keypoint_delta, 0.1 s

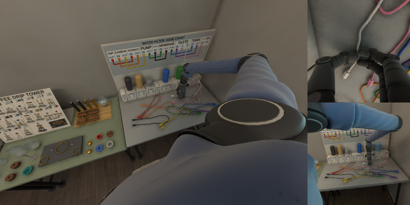R 283 895 785, 1 100 0, 36 0 -93, 0, tips 0 -11 158, 15 6 160, -15 5 160. Base. Head -34 52. Camera 905, 0 79 62, 100 0 0

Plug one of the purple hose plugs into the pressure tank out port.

R500500499t500510492i500492495m500493495 B500500500
